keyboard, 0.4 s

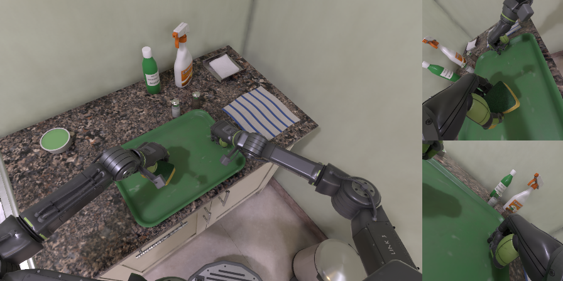R 62 769 493, -21 95 25, -62 -32 72, 0, tips 21 44 80, 17 48 125, 6 44 74, -10 40 66, -22 39 60. L -122 708 337, -1 100 0, -48 0 -88, 45, tips 16 -11 124, 21 -72 125, 4 -70 126, -13 -66 122, -27 -66 110. Camera 1694, 6 84 53, 100 -7 0

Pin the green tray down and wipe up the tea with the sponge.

R> r2 L> a18 w6 q3 x15
